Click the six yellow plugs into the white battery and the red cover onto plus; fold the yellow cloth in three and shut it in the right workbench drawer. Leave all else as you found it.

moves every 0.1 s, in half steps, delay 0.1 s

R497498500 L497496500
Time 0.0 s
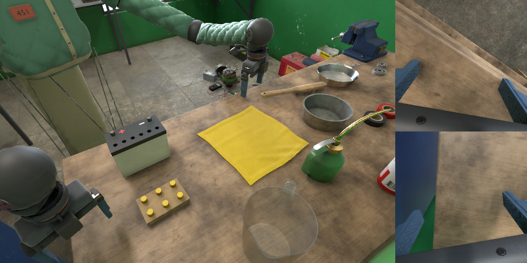C545 R435620294500600500564500577110e317607313 L547629437500600500564500576110e491609545

R497492500 L497492500
R497482500e513484502 L497482500e503486486
R497466500e511468503 L499466501e502470487
R497452500e513456502 L499450501e503458486
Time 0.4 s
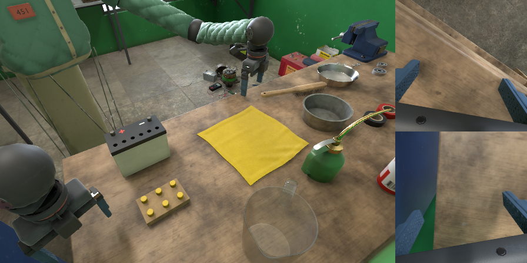C545 R435618294500600500564500577110e317606313 L547626437500600500564500576110e491608545

R497444503e514456500 L496444501e504458484
R497448500e516458502 L497448500e504460484
R499456499e514460503 L500454500e502460484
R499462501e511460503 L499460501e502462484
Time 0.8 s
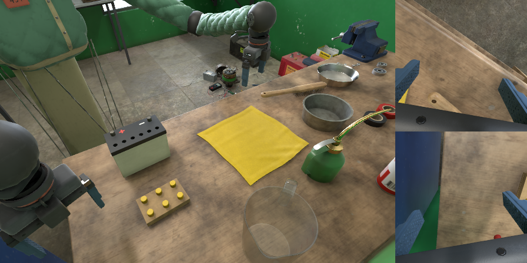C545 R435607294500600500564500577110e317596313 L547616437500600500564500576110e491598545

R499456501e513458502 L497456500e502460484
R497456500e511458503 L497456500e503460486
R497456500e511458503 L497454500e503460486
R496456501e511458503 L497456500e502460484
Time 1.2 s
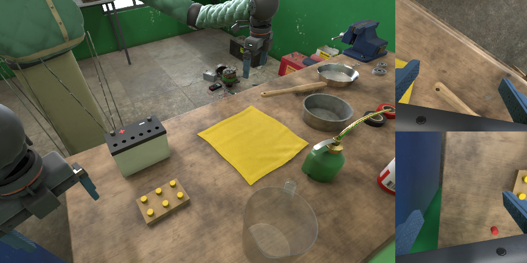C545 R435599294500600500564500577110e317588313 L547607437500600500564500576110e491590545

R497460500e511460503 L497458500e502460484
R497468500e510462504 L499466501e500464486
R497480500e511476503 L499480501e500476486
hold
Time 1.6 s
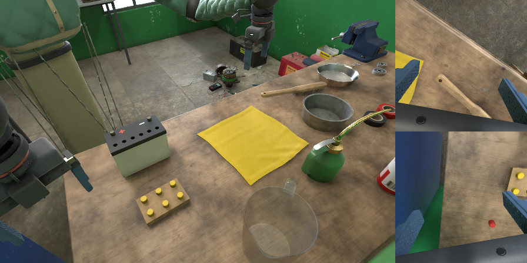C545 R435591294500600500564500577110e317579313 L547600437500600500564500576110e491581545

hold
hold
hold
hold
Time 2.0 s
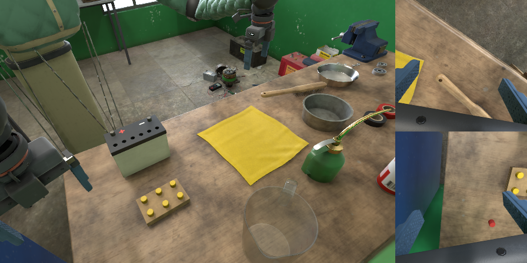C545 R435591294500600500564500577110e317578313 L548600437500600500564500576110e491580545

B500502499
B502507497
B503513494
B505520490
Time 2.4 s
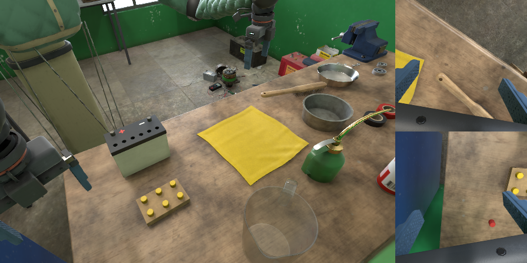C545 R435591294500600500565500576110e317578314 L548599436500600500565500576110e492580545

B506528487
B508534484
L500498506 B510539481
B511545478
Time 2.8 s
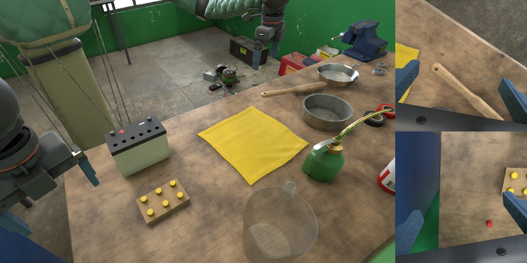C545 R438591297500600500568500573110e320578321 L557600435500600500568500573110e503580546

B512550476
B513553475
B514557473
B514559472
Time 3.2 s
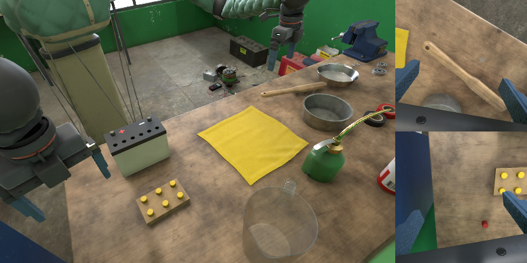C545 R441591302500600500573500568110e326578334 L570599431500600500573500568110e524580545

B514559472
B515561471
B515560472
R497498501 B515560472
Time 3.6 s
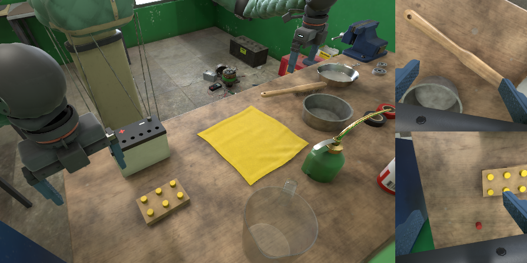C545 R447591309500600500579500562110e334578350 L586600426500600500579500562110e550580543

B514557473
B514555473
B513551475
B512548477
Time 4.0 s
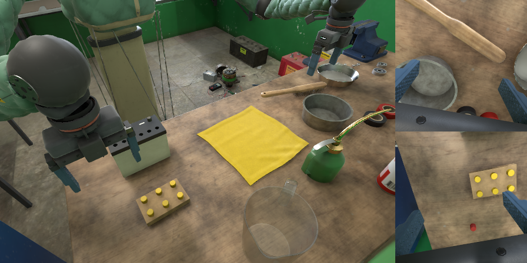C545 R453591314500600500583500555110e344578364 L601600419500600500583500555110e574580539

B510542480
B509537483
B507531486
B505524488
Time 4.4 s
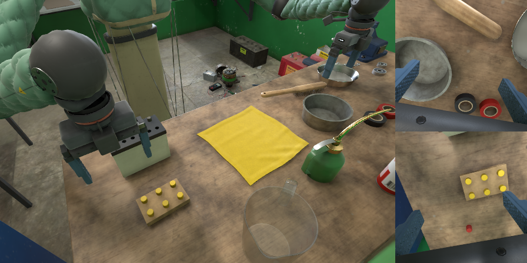C545 R458591317500600500586500551110e352578374 L611600414500600500586500550110e592580535

B504517492
B503510495
hold
hold
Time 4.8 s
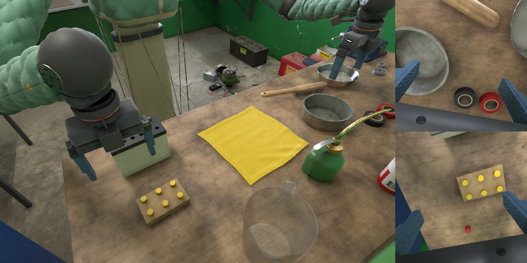C545 R459591318500600500587500549110e355578379 L615600412500600500588500548110e600580533

hold
hold
hold
hold
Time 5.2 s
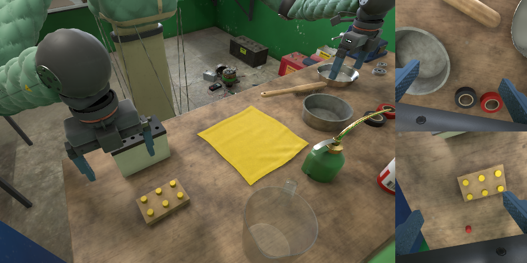C545 R459591318500600500587500549110e355578379 L614599411500600500588500548110e600580533

hold
hold
R504500502500488500460e506482487
R512504503500472500460e497458477
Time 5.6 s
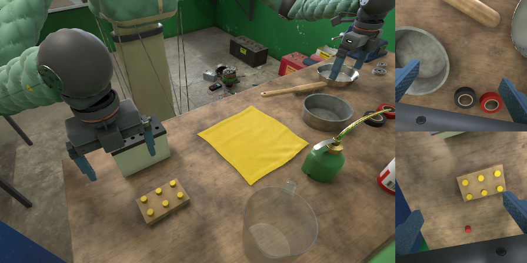C545 R459591318500600500587500549110e355578379 L615600412500600500588500548110e600580533

R525510503500450500460e493428464
R535516505501430498460e502424461
R540520503501418498460e522450471
R544522505501412498473
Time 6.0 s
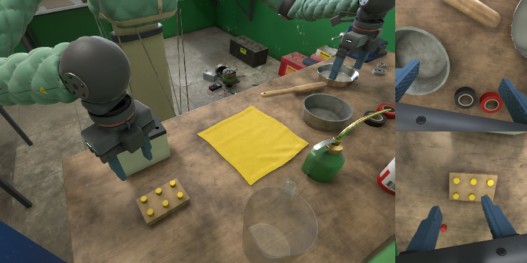C545 R465594318499600500559500580045e352565372 L615600412500600500587500548110e600580533

R548524506501410498500
R548522506498410499500
R544524505498412499500
R543528507500414500500
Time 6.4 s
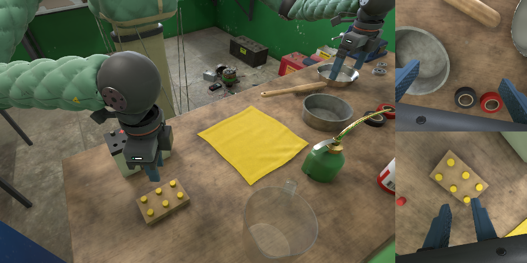C545 R476600319500600500497500600028e359561369 L615600411500600500588500548110e600580533

R537544506500426500500
R531560505501440498500
R513560500501464498500
R502550501
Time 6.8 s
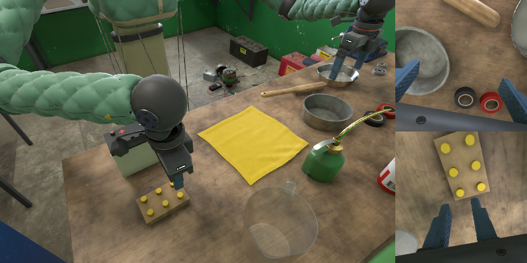C545 R483611320500600501449499586028e366562369 L615600412500600500588500548110e600580533

R497528503
hold
hold
hold
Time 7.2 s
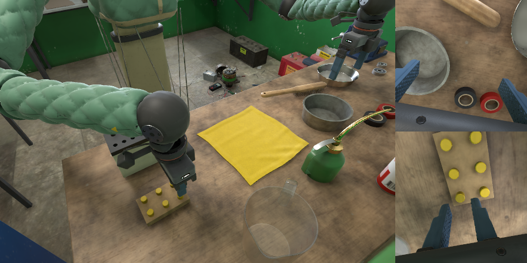C545 R483617320500600501447500585028e366565370 L615600412500600500588500548110e600580533

hold
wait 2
R496496500
hold
hold
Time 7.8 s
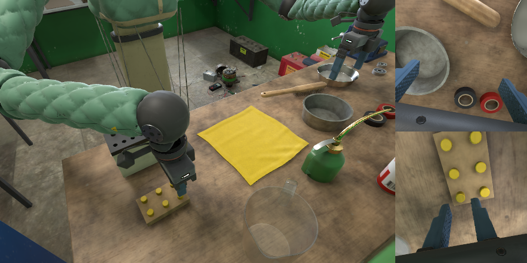C545 R483616320500600500447500585028e366565370 L615600411500600500588500548110e600580533

hold
R499510502
R497522501e517506501
R497530501
R496528498
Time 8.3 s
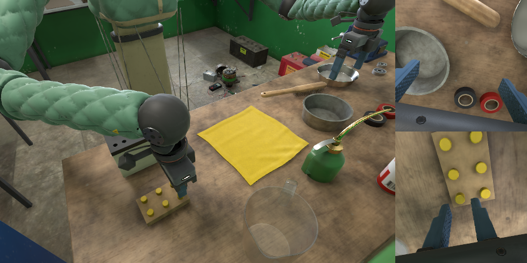C545 R484619320500600501447500585028e366565370 L615600412500600500588500548110e600580533

R497528501498500499500
R497528501
R497518501
hold
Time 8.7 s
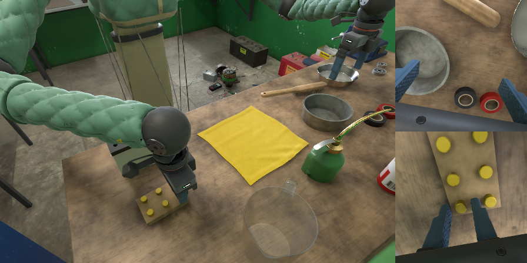C545 R484626320500600500447500585028e367567371 L615600412500600500588500548110e600580533

hold
R497496501500500500472
hold
hold
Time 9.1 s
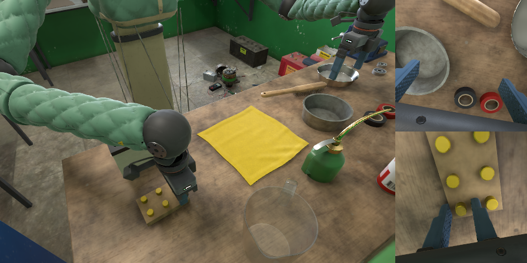C545 R484626319500600500447500585026e367568371 L615600412500600500588500548110e600580533

hold
R497494501
R497476503
R495454506
